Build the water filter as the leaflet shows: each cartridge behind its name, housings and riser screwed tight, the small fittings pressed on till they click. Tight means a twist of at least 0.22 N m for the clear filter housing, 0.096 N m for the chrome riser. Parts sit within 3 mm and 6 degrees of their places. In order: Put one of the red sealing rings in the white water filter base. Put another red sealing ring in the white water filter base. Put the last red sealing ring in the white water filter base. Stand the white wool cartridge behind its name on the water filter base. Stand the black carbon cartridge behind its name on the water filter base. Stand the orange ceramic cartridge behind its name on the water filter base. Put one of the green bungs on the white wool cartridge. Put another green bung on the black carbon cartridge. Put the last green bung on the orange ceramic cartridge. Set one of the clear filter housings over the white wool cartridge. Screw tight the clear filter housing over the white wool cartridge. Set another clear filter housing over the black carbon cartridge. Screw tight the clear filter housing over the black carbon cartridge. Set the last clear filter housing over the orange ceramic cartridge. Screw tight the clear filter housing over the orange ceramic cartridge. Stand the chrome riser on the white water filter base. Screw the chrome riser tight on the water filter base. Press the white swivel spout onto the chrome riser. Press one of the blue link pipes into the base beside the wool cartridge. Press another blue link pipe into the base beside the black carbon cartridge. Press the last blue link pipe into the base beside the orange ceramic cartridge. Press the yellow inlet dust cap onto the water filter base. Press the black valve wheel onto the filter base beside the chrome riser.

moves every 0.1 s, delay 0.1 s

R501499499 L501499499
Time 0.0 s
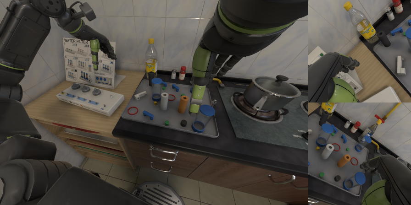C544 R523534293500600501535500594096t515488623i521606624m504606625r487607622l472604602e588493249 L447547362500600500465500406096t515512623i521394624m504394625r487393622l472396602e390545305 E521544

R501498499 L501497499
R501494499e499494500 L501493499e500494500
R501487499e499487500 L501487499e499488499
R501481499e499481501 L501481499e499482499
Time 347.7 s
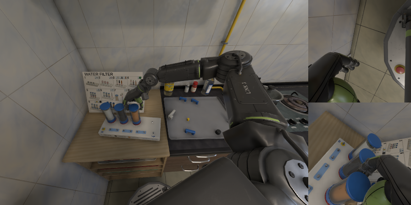C545 R472610348501600500400501503060t514509625i524585625m506584625r490540565l478540558e567544333 L439739204553561441570429489096t515512623i521394624m504394625r487393622l472396602e406621221 E475545

R501500497499455500500
R501499499500451500500i499497501m500499501
R501498499500450500500i499499501
R501498499500458500500
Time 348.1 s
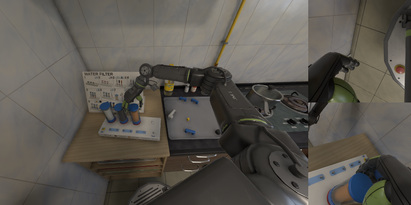C545 R473610348500600500418500443060t514509625i524583625m506585625r490540565l479540558e558558335 L439739204553561441570429489096t515512623i521394624m504394625r487393622l472396602e405621221 E475545

R501499499500468500500
R501499499500483500500i501501500
hold
Rl500500501
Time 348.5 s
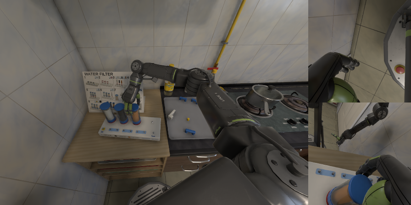C545 R473610348500600499453499412060t514509625i524583626m506584626r490540565l479540558e545560335 L439739204553561441570429489096t515512623i521394624m504394625r487393622l472396602e406621221 E475545

Rr500500501
hold
Ri500499500m500498500
R500498499500501500500t501504500i500495500m500494500
R498498499500504500500
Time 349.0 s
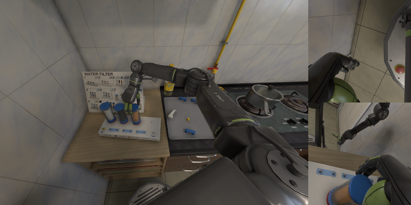C545 R473610348500600500453500412059t514509625i524583626m506583626r490540566l478540559e545560335 L439739204553561441570429489096t515512623i521394624m504394625r487393622l472396602e405621221 E475545

R498498499501510500500i500495500m500500499
R500499500501518500500t500504500i500495500e516496501
R501499500500527500500t500500499i500499499m500498499
R501499500500536500500t500505499i499497499m500494499r500500499l501500499
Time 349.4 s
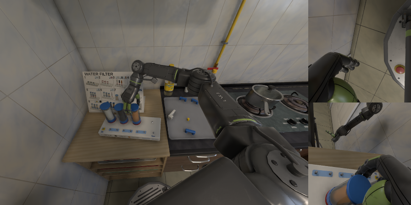C545 R472610348501600500436501423053t515513625i525579626m506581625r490540566l478540559e551559336 L439739204553561441570429489096t515512623i521394624m504394625r487393622l472396602e406621221 E475545

R501500499501542501500t501510499i498494499m500492499r500500497l500500497
R501499500501546501500t501512499i498492499l501500497e538487495
R501499500501545501500m500493499r500500497e528478495
R502499500501540501500r500500497l501501498
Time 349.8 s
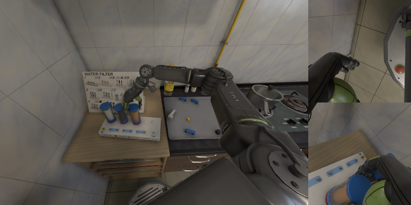C545 R472610348501600500403501475050t515514624i524578625m506579625r490540563l479540557e565554334 L439739204553561441570429489096t515512623i521394624m504394625r487393622l472396602e405621221 E475545

R502499501501536500500l500500498
R502499501500535500500r500500497l500500498e503480498
R502499500501534500500e497480499
R502499500501534500500r500501497l500501498
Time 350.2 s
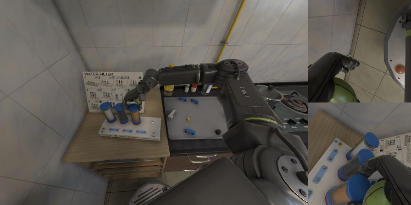C545 R472610348500600499404500528050t516514624i524579625m506579625r490540560l479540554e568546333 L439740205553561441570429489096t515512623i521394624m504394625r487393622l472396602e406621221 E475545

R502499500501536499500
R502499500501541499500e481495503
R502499500501545500500r499501499l500501498
R501499501501548500500
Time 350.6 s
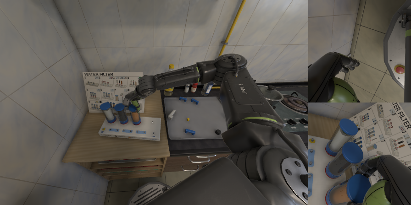C545 R471610348500600499434500575050t516514624i524579625m506579625r490541557l479541552e561543334 L439739204553561441570429489096t515512623i521394624m504394625r487393622l472396602e405621221 E475545

R501498501501550499500e455498504
R501498501502551499500t499511499r500501499
R501498500502551500500
R502498500501551500500e457506497
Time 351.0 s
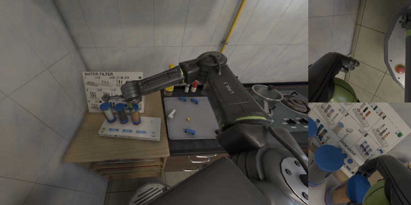C545 R471610348500600500501500600050t516513624i524578625m506578625r490542556l478542551e542545335 L439739204553561441570429489096t515512623i521394624m504394625r487393622l472396602e406621221 E475545

R502497500501551500500e455498493
R502497500501551499500e455488489
R502497500502546500500e465493490
R502497500502538500500e473496491
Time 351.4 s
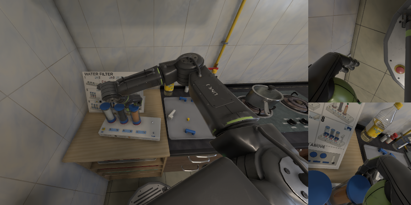C545 R472610348500600499563501578050t515513624i524577625m506578625r490542556l478542551e529543332 L439739204553561441570429489096t515512623i521394624m504394625r487393622l472396602e406621221 E475545

R502497500501526500500e482495493
R502496500501513500500
hold
R502497499500500500500i500494499r500501500
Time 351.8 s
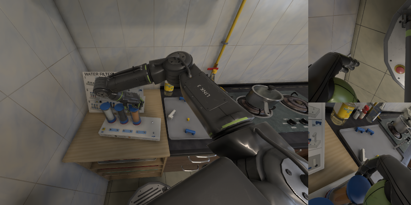C545 R472611349500600500589500546050t514513624i524577625m506578625r490542556l478542551e521542330 L439739204553561441570429489096t515512623i521394624m504394625r487393622l472396602e406621221 E475545

hold
R502497500500498500500t501508500i499497500m500497499
R501497500500493500500t500501500i499500500m500499500r500499500
R501497500500484500500t500498500i499502500m500502500
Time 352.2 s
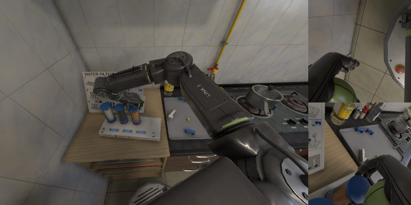C545 R472611349500600500586500550051t515512625i524578625m506578626r490543556l478542551e521542330 L439739204553561441570429489096t515512623i521394624m504394625r487393622l472396602e406621221 E475545

R501498499500473500500t499497500i500504500m500504500
R502499499500462500500t499496500i500504500m500504500e521487504
R502500499499454500500t500498500i500504500m500504500r500500501l500500501
R502500499499450500500t501500500r500499504l500499503
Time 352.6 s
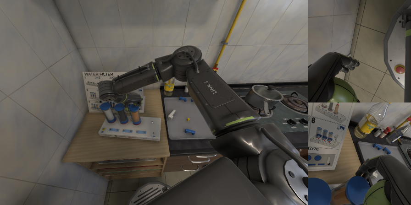C545 R472610349500600500557500582059t514509625i523582625m506583626r490542556l478542551e527538331 L439739204553561441570429489096t515512623i521394624m504394625r487393622l472396602e406621221 E475545

R502500499499449500500l501497504e542492505
R502500498499448499500r500499507l500499504
R501500498499448500500t500501500r500499505l500499502e546497501
R502500499499448500500r500500504l500500502
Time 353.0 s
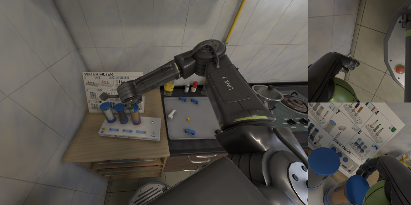C545 R471610348501600500475501597060t515509625i523583625m506584626r490540564l478540556e548534333 L439739204553561441570429489096t515512623i521394624m504394625r487393622l472396602e406621221 E475545

R502499499499449501500r500500502e543501497
R502500499499452501500l501500502
R502499500499460501500e520496496
R501499500499468501500l500500502
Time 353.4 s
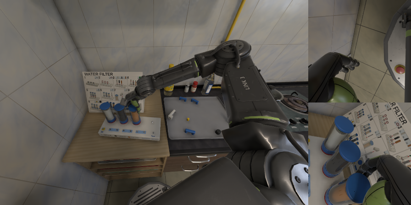C545 R472610348501600500419501558060t515509625i523584625m506584626r490540566l479539558e562534332 L438739204553561441570429489096t515512623i521394624m504394625r487393622l472396602e405621221 E475545

R500499500500471500500l500500502
R500500500500471500500e508512501
R500499500500471501500e510528504
R501499499499471501500e510539505
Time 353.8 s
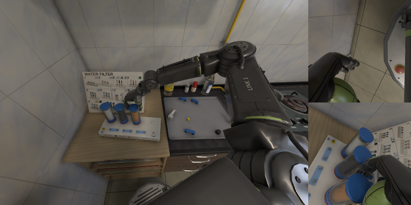C545 R472610348500600500402500519060t515509625i523584625m506584626r490540566l479539560e566539332 L439739205553561441570429489096t515512623i521394624m504394625r487393622l472396602e406621221 E475545

R501499498499469500500e503543505
R500501498500463500500e492544506
R500500498500457500500
R500499499500452500500
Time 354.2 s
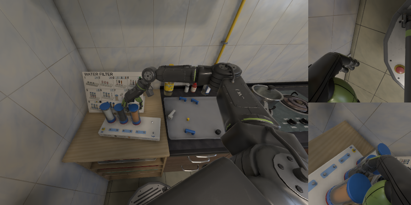C545 R472610348500600500403500474060t515509625i523584625m506584626r490540566l479539560e565553334 L439739204553561441570429489096t515512623i521394624m504394625r487393622l472396602e405621221 E475545

R500498499500450500500
R500499499500456500500
R501499499500465500500
R501499499500479500500
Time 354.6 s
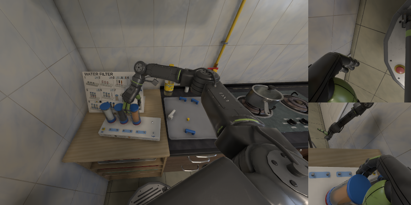C545 R473610348499600499445499417060t515509625i523584625m506584626r490540566l479539560e547560335 L439739204553561441570429489096t515512623i521394624m504394625r487393622l472396602e406621221 E475545

R501499499501492499500
R501499499501498499500
hold
Rt500503500i500496500m500496500
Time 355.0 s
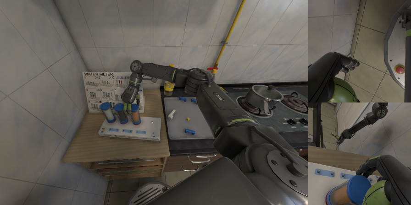C545 R472610348500600500451500413060t515509625i523584625m506584626r490540566l479539560e544560335 L439739204553561441570429489096t515512623i521394624m504394625r487393622l472396602e406621221 E475545

R501499500500503500500t500504500i500495500m500495500
R501498500500506500500t500504500i500495500m500495500
R501499499500513500500t500504500i500495500m500498500e514496500
R501499499501521500500t500499500i501500500m500500499
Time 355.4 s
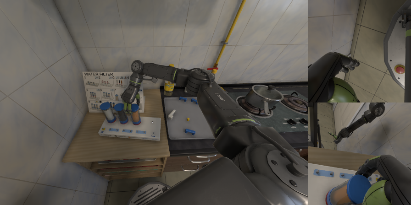C545 R472610348500600499443500418052t515513625i524578625m506580626r490540566l479539560e548559336 L439739204553561441570429489096t515512623i521394624m504394625r487393622l472396602e406621221 E475545

R501499500501532500500t501504499i500499500m500497499
R501500500500541501500t501510499i499496500m500494499r500500498l500500498
R501500500500544501500t501513498i499493499m500493499r500500497l501500497e536490496
R501499500501543500500e529479495
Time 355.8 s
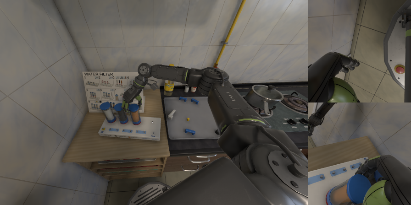C545 R472610348500600500409500460050t515515624i524579625m506580625r490540564l479539558e561557335 L439739204553561441570429489096t515512623i521394624m504394625r487393622l472396602e405621221 E475545

R501499501501542500500m500493499r500500497l501501497
R501499501501539500500t500510499r500500497
R502499500501535500500r500500497l500500498
R502499500501534500500r500500497l500500498
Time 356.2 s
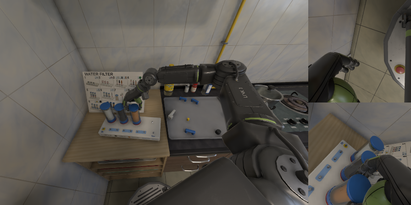C545 R472610348501600500401501516050t515515624i524579625m506580625r491540560l479540555e568548333 L439739205553561441570429489096t515512623i521394624m504394625r487393622l472396602e406621221 E475545

R502500500500536500500e499497500
R501500500500538500500r500501498l500501498
R501499500501541500500
R501499500501546499500
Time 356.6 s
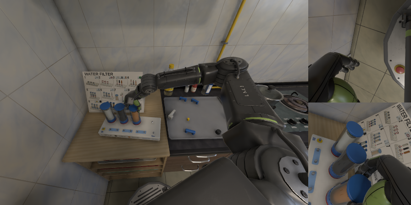C545 R472610348500600499425500566050t515515624i525579625m506580625r491541558l479541552e565547334 L439739205553561441570429489096t515512623i521394624m504394625r487393622l472396602e405621221 E475545

R501499501501551499500t499510499r499501498l500501499
R501499501501554500500e456500505
R501498501501556500500
R502498500501556500500r500502499e448502499
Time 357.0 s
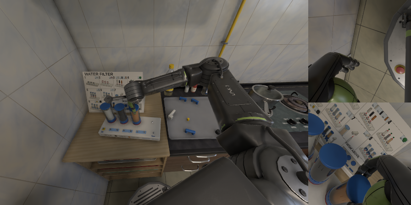C545 R471611349499600499493501600050t515514624i524578625m506579625r490542556l478542551e548549336 L439739205553561441570429489096t515512623i521394624m504394625r487393622l472396602e406621221 E475545

R502498500501556499500e448499495
R503498500501556499500e450486491
R503497500502555500500e455485489
R503497501502546500500e465487489
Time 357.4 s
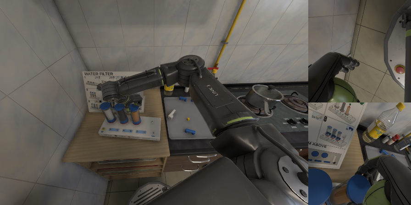C545 R472611349500600500569501573050t515514624i524578625m506579625r490543556l478542551e528545333 L439739204553561441570429489096t515512623i521394624m504394625r487393622l472396602e406621221 E475545

R503497501501535500500e475492491
R503497500500520500500
R502497500500507500500
hold
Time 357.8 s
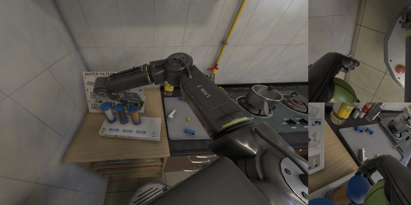C545 R472611349500600499589500546050t514513624i524577625m506578625r490543556l478542551e521543330 L439739204553561441570429489096t515512623i521394624m504394625r487393622l472396602e406621221 E475545

hold
R502497499501494500500t500507499i499498500m500497499
R502497499501487500500t500501500i500499500m500499500
R502498500500476500500t500498500i500502500m500502500e511489502
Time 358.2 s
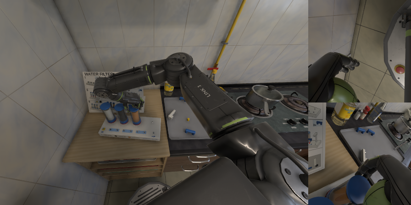C545 R472611349500600500586500551051t515513624i524578625m506579625r490543556l478542551e521543330 L439739204553561441570429489096t515512623i521394624m504394625r487393622l472396602e406621221 E475545

R502498500500466500500t499496500i500504500m500504500
R502499499500457500500i500505500m500505500
R501500499499451499500i500503500m500503500
R501500499499449499500i500502500m500502500e539490505
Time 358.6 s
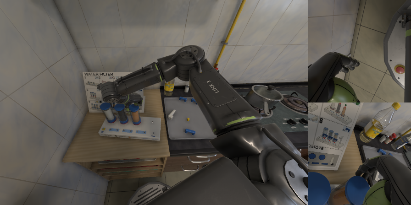C545 R472611349500600500539499592060t514508624i524582625m506583625r490543556l478542551e533538333 L439739204553561441570429489096t515512623i521394624m504394625r487393622l472396602e406621221 E475545

R501500498499449500500t500501500r500499502l500500503
R502500498499449500500t501501500r500498506l500498505e546495502
R502499498499448500500r500498504l500499503
R502499498499448500500t501501500r500498506l501498504e545501498
